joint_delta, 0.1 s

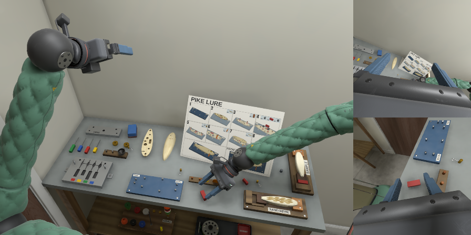R joints 99 2 -133 98 3 21 -108, 567 276 905, -38 66 -64, 87 50 0, 59. L joints 20 72 35 125 -94 90 41, 559 564 1501, 83 -20 -52, 0 -93 36, 110. Torso joints 780. Base. Camera -58 242 1879, 72 16 -68, 20 -98 -3

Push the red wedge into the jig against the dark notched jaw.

R482495499489492495497500 B500500500
